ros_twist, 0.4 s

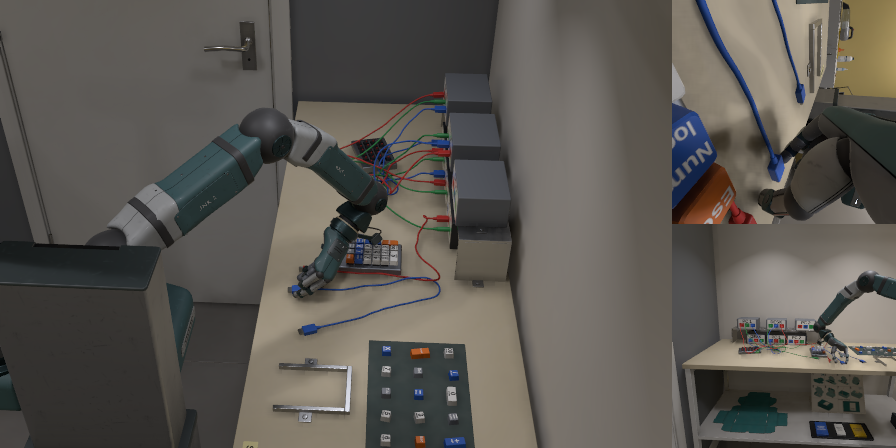R 351 -275 12, 5 70 -72, -100 6 -1, 22, tips 15 21 124, 14 73 126, 7 43 74. Base. Camera -987 -426 1184, 80 5 -60, 6 -100 0

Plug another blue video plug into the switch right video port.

twist: {linear: {x: 0.000, y: 0.000, z: 0.000}, angular: {x: 0.00, y: 0.00, z: 0.00}}
gripper: {position: 0.014}
thumb: {thumb_x: 0.002, thumb_y: 0.007, thumb_z: 0.001}
index: {index_x: 0.002, index_y: -0.016, index_z: -0.001}
middle: {middle_x: 0.000, middle_y: 0.000, middle_z: 0.000}
cmd_vel: {linear: {x: 0.000, y: 0.000}, angular: {z: 0.000}}
